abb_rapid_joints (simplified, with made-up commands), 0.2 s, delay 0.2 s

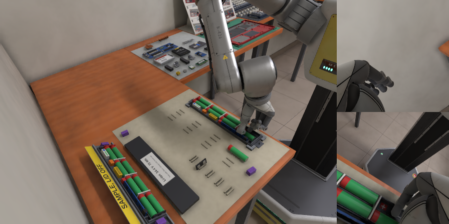R joints 116 47 -125 107 -46 55 56, 489 -102 22, 38 -1 -93, -92 9 -38, 11, tips 17 32 123, 18 70 124, 7 47 80, -11 43 71. L joints 78 72 -36 114 79 -99 56, 624 299 306, 0 0 -100, -100 0 0, 104, tips 9 10 133, 25 -112 135, 6 -113 135, -11 -113 131. Torso joints 601. Base. Camera 930 140 530, -41 -64 -65, -79 61 -10
T_ROB_R: MoveAbsJ [116.0,46.6,-124.7,106.6,-46.4,55.2,55.6], v10, fine, tool0;
T_ROB_R: g_MoveTo 10.7;
T_ROB_R: Set_thumb [16.5,31.7,122.7];
T_ROB_R: Set_index [18.0,69.9,124.2];
T_ROB_R: Set_middle [7.0,47.3,79.8];
T_ROB_R: Set_ring [-10.7,43.5,71.2];
T_ROB_L: MoveAbsJ [78.1,72.2,-36.3,114.2,78.8,-98.5,55.6], v10, fine, tool0;
T_ROB_L: g_MoveTo 103.7;
T_ROB_L: Set_thumb [8.8,10.0,133.1];
T_ROB_L: Set_index [24.9,-112.4,134.9];
T_ROB_L: Set_middle [6.5,-112.6,135.3];
T_ROB_L: Set_ring [-11.3,-113.3,131.3];
Set_torso [601.0];
Set_base [0.0,0.0,0.0];

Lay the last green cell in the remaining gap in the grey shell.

T_ROB_R: MoveAbsJ [117.3,47.6,-123.0,104.3,-43.1,60.7,53.5], v150, fine, tool0;
T_ROB_R: g_MoveTo 13.5;
T_ROB_R: Set_thumb [16.5,30.2,121.7];
T_ROB_R: Set_index [18.0,71.5,123.1];
T_ROB_R: Set_middle [7.0,47.4,80.0];
T_ROB_R: Set_ring [-10.7,43.5,71.4];
